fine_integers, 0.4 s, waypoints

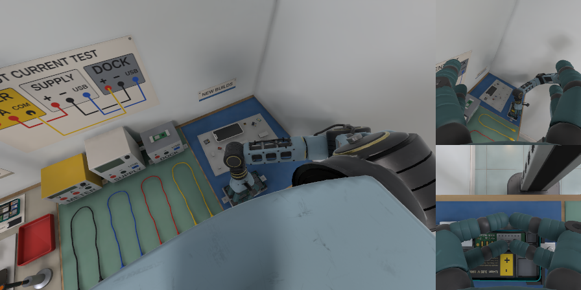R 185 -196 45, -51 -1 -86, -1 100 -1, 0, tips 19 -7 109, 19 9 109, -19 9 109, -19 -8 109. L 427 312 651, 25 -96 -7, -88 -26 40, 112, tips 19 66 131, 19 -66 131, -19 -66 131, -19 66 131. Base. Head -28 60. Camera 111 -31 719, 44 -24 -87, -48 -88 0
18454,-19592,4523,96,-26054,165,0,1857,-697,10915,1857,858,10885,-1857,875,10895,-1857,-843,10905,42661,31242,65145,15791,-7645,10645,11170,1856,6612,13103,1857,-6616,13100,-1857,-6616,13100,-1857,6615,13100,0,0,0,-4966,10489

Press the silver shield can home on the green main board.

18337,-19517,4101,-8,-26162,97,0,1857,-363,10763,1857,446,10744,-1857,408,10722,-1857,-377,10733,42656,31253,65143,15790,-7658,10652,11170,1856,6612,13103,1857,-6616,13100,-1857,-6616,13100,-1857,6615,13100,6,0,0,-4965,10487
